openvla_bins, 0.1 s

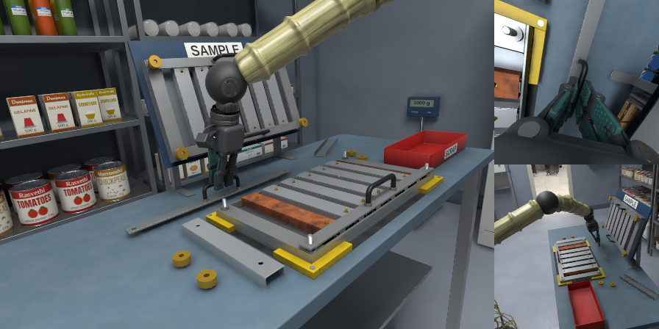R -62 35 740, -9 88 47, -65 -41 65, 9. Base. Camera 295, -8 -95 -29

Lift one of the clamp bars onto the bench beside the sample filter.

128 130 128 128 128 128 0 128 128 128
